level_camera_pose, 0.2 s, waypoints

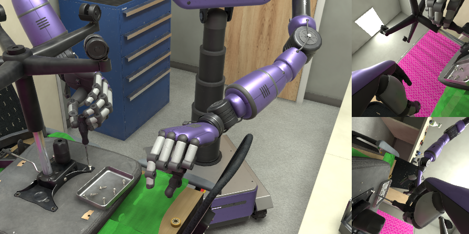R -286 680 1078, -7 25 -96, 100 -5 -8, 26, tips 26 55 217, 36 107 219, 8 108 219, -21 102 213, -48 106 191. L -24 759 866, -33 66 -68, 53 72 44, 45, tips 27 -33 218, 27 -131 220, 11 -76 130, -17 -70 116, -37 -68 104. Camera 1605, 1 52 86, 100 -2 0
R428670520493525404600495492026t500500500i500500500m500500500r500500500l500500500 L494690467467566432553572544045t500500500i500500500m500500500r500500500l500500500

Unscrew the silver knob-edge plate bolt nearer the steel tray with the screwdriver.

R430670520474525407596494472011t504527491i499482494m500491496 Lr500499500
